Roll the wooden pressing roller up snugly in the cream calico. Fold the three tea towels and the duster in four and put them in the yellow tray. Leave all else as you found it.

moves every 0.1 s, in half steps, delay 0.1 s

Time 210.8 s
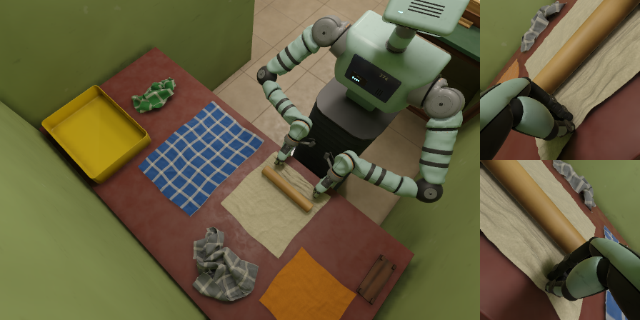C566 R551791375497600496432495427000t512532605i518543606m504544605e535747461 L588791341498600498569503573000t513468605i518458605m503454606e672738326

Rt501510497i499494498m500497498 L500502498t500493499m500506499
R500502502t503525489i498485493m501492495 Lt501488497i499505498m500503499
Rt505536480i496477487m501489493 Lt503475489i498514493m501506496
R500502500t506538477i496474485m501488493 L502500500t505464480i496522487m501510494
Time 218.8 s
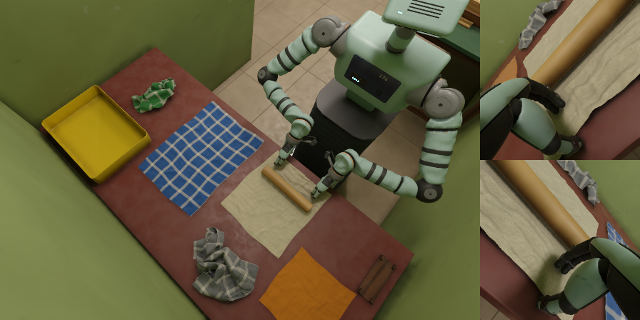C566 R554790378500600500431500427045t513510604i518568606m503568605e536748462 L589790343500600500568500573045t512489604i518432605m503432605e672738327

R502502502 L500500502
R502502502
R502502502 L500500500
L500500500
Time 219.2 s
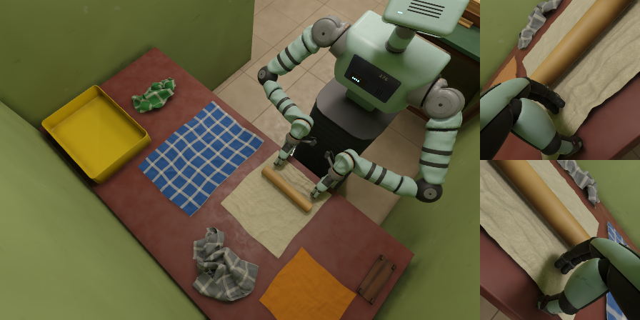C566 R554791378500600500431500427045t513510604i517568606m503568605e536748462 L589791343500600500568500573045t512489604i518432605m503432605e672739327

hold
hold
R500502500t500505500i500495500m500495500 Lt501495500i500505500m500504500
L500500500
R500502498t500505500i500495500m500495500 L500500498i500505500m500504500
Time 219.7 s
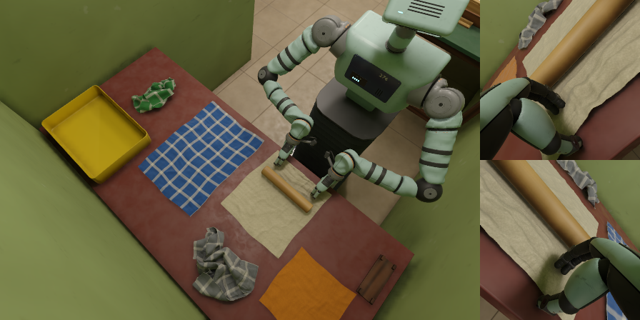C566 R554791378499600500431499427042t513512605i517566606m503566605e536748462 L589791343500600500568500573042t512488604i518434605m503434605e672739327

R498502498t500505500i500494500m500495500 L498500498t500496500i500505500m500504500
R498502498m500495500 L498500498t500496500m500504500
R498504498t500504500i500494500m500495500 L498500498t500496500i500504500m500504500
Rt500505500i500494500m500495500 L500502498t500496500i500504500m500504500
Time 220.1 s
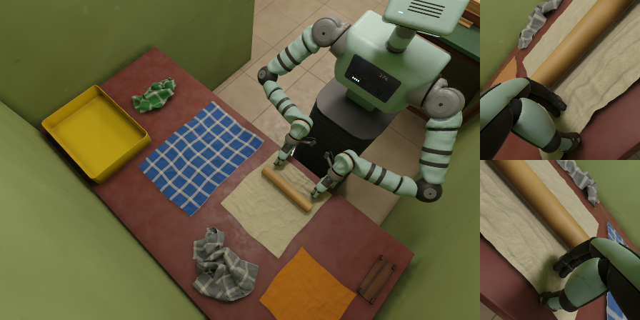C566 R553791377500600500431500427031t513516605i517561606m503559605e536748461 L588791342500600500568500573032t513484604i518439605m503439605e672738327

R498504500i500494500m500495500 L500502498t500496500i500504500m500504500
R498504498t500505500i500494500m500495500 L497500496t500495500i500504500m500504500
R498504498t500505500i500493500m500495500 L497502496t500495500i500504500m500504500
Rt500506500i500493500m500495500 L498502498t500495500i500504500m500504500
